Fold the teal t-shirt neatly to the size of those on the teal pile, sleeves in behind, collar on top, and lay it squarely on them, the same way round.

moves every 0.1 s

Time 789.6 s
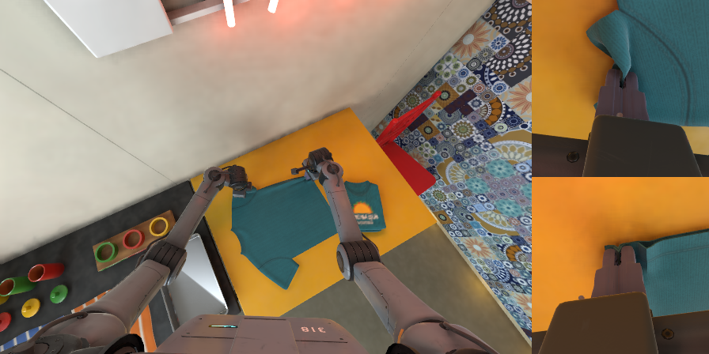C572 R549723324500600500546501411004e562643238 L473723305500600501493501400004e430645236

R500499498501500501500 L500493497502496500500
R501498499502500501500 L500490498502495500500
R500498499503500502500 L501490499503495500500
R500497500503500502500 L502489498503495500500
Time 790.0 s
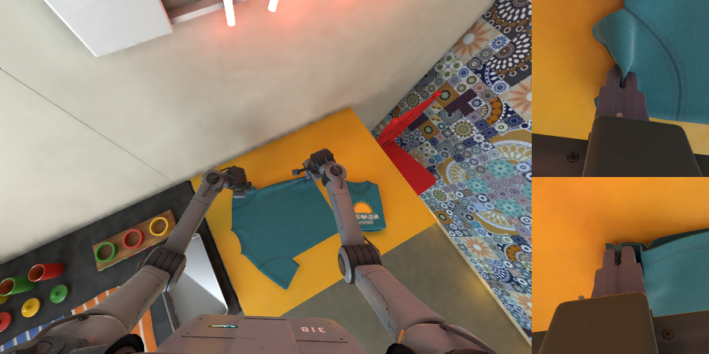C572 R549722324498600504546505411004e563644236 L473718304500600505500505400004e430646232

R501497499503500501500 L502488496503494500500
R501496499504500501500 L503488495504493500500
R501496498503500502500 L503487494504493501500
R501496497503500502500 L503487493504493501500
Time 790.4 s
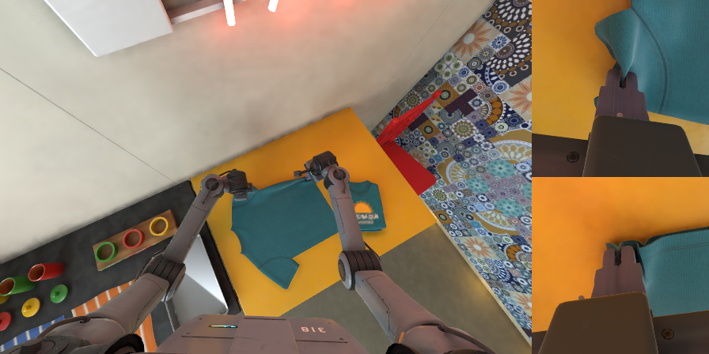C572 R550720323496600508546509412004e563645232 L474713302499600509509509401004e430648226

R501495498504500502500 L505487492504493500500
R501496497504500502500 L505487490504492500500
R501496497504500502500 L506488488504492501500
R502496497504500502500 L506488488504492501500
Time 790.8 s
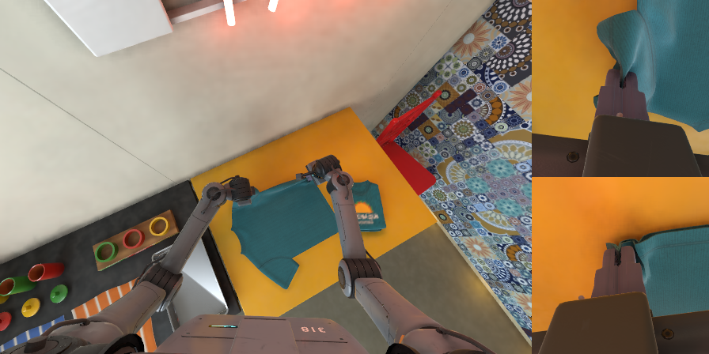C572 R550718322492599515545517412004e563647227 L477707297496599516522517404004e428648221

R502496497504500502500 L507489487504492501500
R502497495504500502500 L508490485505491501500
R503497495505500502500 L508491484505491502500
R503497495505500502500 L509492483504491502500
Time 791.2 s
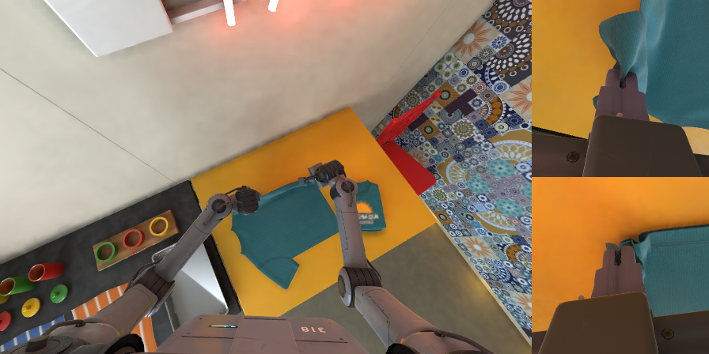C572 R551716320489597521545524414004e563648221 L480702290491597522534524409004e423648218

R503497496504500502500 L511494482504491501500
R503498495504500502500 L510496481505491502500
R502499494505500503500 L509497482505491502500
R503499495505501503500 L510499481504491502500
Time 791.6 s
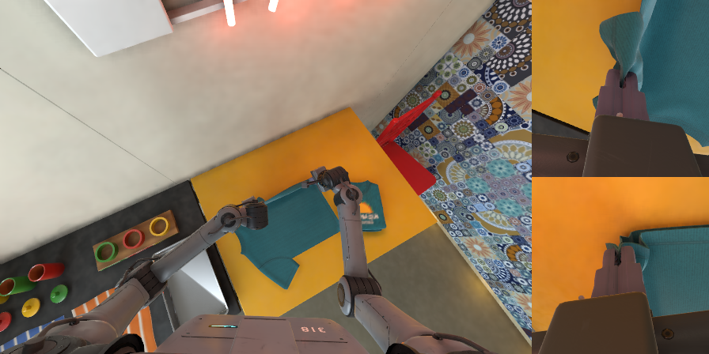C572 R552716318486595527544530415004e562649215 L484701283486595527544531416004e418646221

R504499495504500502500 L510501481504491502500
R503499495504500502500 L510502482504491502500
R502500495505500502500 L509503483503491503500
R502501495505500502500 L509506482503491503500
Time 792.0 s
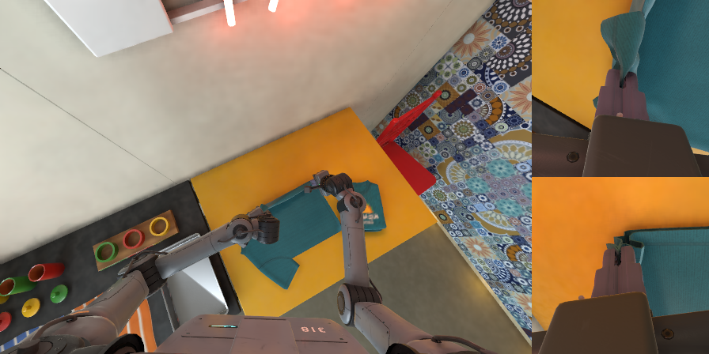C572 R553715316483593533543537418004e562650210 L489701275478593530554537424004e418646227

R503502495504500502500 L509507483504492503500
R502501497504500503500 L508508486504492503500
R502501497504500503500 L507509487503491503500
R502502496504500502500 L507510487503492503500
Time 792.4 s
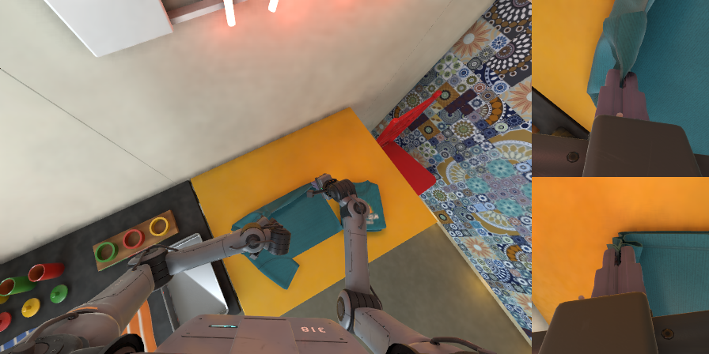C572 R555716314480590539541544420004e561650206 L492705268470590532561544434004e422645231

R502503496504500502500 L506511489503492503500
R502503497504500502500e504500492 L504511491503492502500
R501503498504500502500 L504511492503493502500
R501503499504500502500 L504512493502493503500
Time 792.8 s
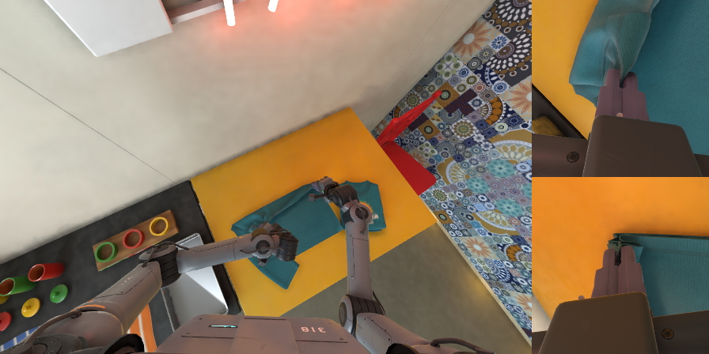C572 R555717312477587544540550423004e562650203 L495711263461586532567550445004e428646233

R501504499503500502500 L503512494502493503500
R500503499503500501500 L503512495502494502500
R500503499503500501500 L502511497502494502500
R500503499503500501500 L501510498502495502500
